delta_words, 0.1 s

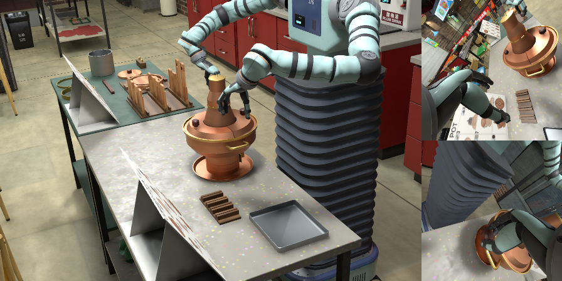R -40 693 1904, -1 100 0, 76 0 -65, 17, tips 13 25 104, 18 56 105, 3 53 104. L 32 592 1394, 0 100 0, 80 0 -60, 68, tips 12 1 105, 18 -79 105, 3 -79 106. Base. Camera 1687, -3 44 90, 100 7 0

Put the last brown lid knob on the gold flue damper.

R up 17 close 15t504525490i499480492m501494497 L up 17 tipaway 0 open 1t500500500i500500500m500500500
